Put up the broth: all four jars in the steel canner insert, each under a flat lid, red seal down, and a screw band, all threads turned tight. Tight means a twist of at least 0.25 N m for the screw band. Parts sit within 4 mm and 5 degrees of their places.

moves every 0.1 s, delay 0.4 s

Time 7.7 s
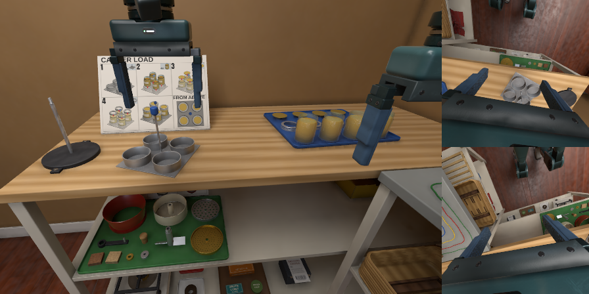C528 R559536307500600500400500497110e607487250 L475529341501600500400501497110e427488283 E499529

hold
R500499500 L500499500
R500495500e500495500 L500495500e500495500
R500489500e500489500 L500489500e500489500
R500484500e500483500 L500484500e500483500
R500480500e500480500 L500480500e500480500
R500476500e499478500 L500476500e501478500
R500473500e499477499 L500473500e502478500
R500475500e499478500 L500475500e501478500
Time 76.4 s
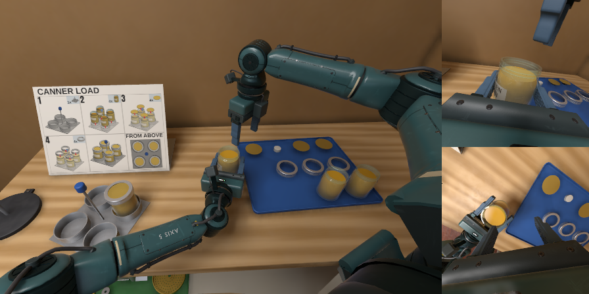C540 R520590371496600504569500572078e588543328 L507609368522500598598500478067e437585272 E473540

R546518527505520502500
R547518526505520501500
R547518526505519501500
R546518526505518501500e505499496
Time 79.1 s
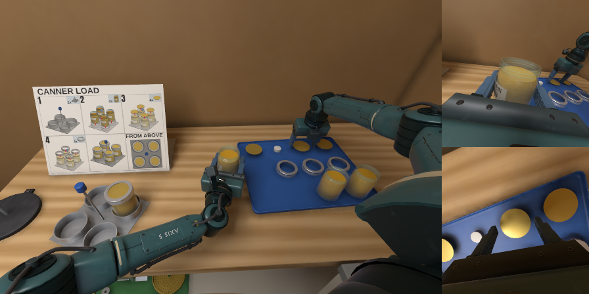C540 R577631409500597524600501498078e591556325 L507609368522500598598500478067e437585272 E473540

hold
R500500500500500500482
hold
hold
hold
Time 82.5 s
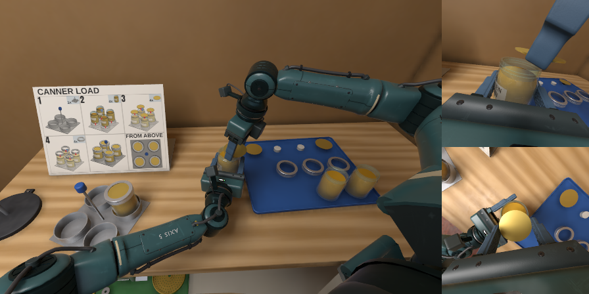C540 R508594358480597513552500586064e591545327 L507609368522500598598500478067e437585272 E473540

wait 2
R495502503
R490505507
R490507507
R493508504
R497507502
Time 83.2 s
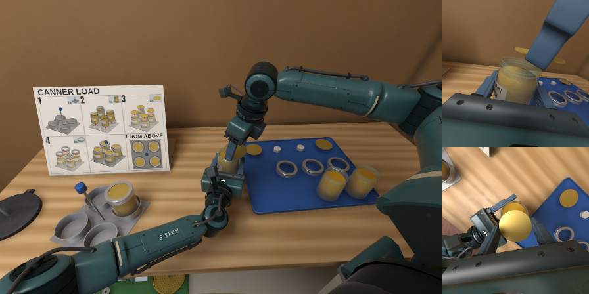C540 R507594358479597513552499586064e590546327 L507609368522500598598500478067e437585272 E473540

R498506500
R499503500
R500501500
hold
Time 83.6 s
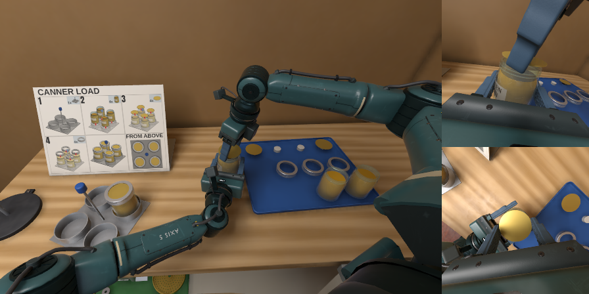C540 R504597360480597513552500586064e587547329 L507609368522500598598500478067e437585272 E473540

hold
R500500500499500500513
hold
R500500500500500500500
hold
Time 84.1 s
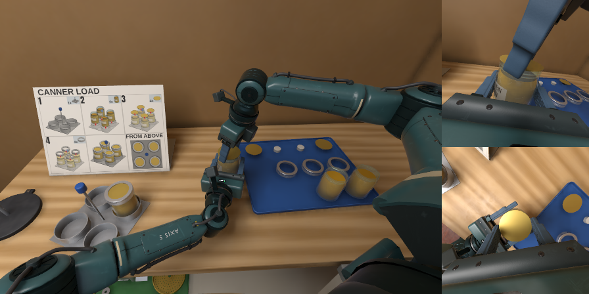C540 R504598361479597513552500586064e587547329 L507609368522500598598500478067e437585272 E473540

hold
hold
hold
hold
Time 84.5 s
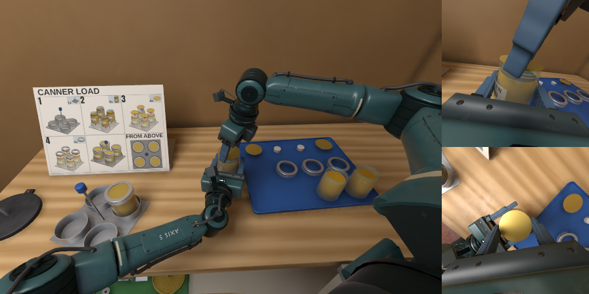C540 R504598361479597512552500586070e586547329 L507609368522500598598500478067e437585272 E473540

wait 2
R505486498500501500510
R513475497500502500500
R530485495499506499500
R545505495498511497500
R553516495498514496500
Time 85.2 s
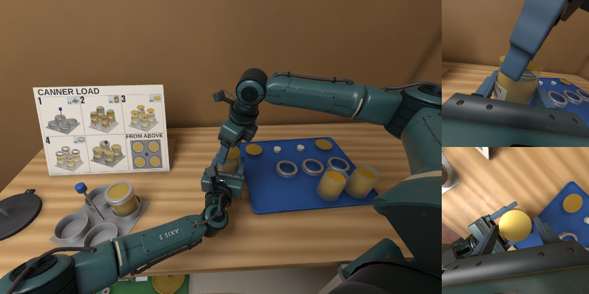C540 R505596360480597512552500585083e587547328 L507609368522500598598500478067e437585272 E473540

R554518496497515496500
R553518498497517497500
R552519500496518497500
R552519505496518496500
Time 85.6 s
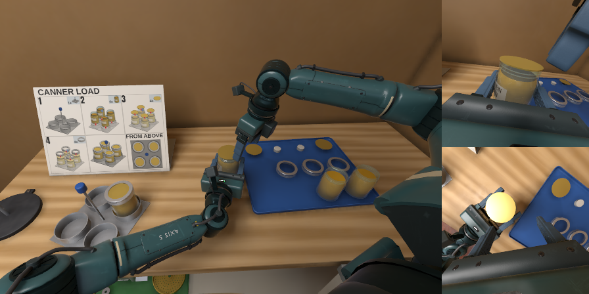C540 R521595359484598513564500577087e599545320 L507609368522500598598500478067e437585272 E473540

R551519510496518496500
R549519515496519497500
R547519519496518497500
R545519524496517498500
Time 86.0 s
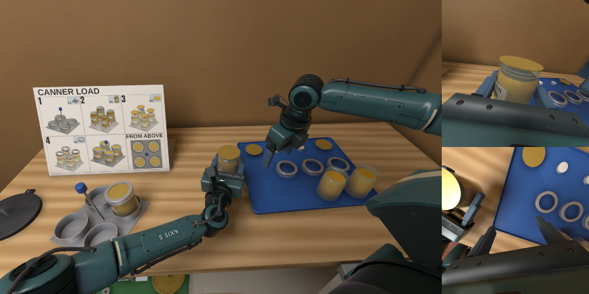C540 R543604359492599511581500558087e609544310 L507609368522500598598500478067e437585272 E473540

R543519527496516498500
R541519528496515498500
R538520526497513499500
R530519520498508499500
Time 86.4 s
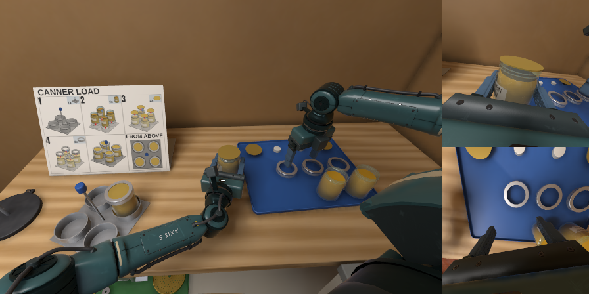C540 R563612368497600505594500535087e611544307 L507609368522500598598500478067e437585272 E473540

R520517514499504499500e492504510
R510510508e495500506
R503502503501501500500
hold
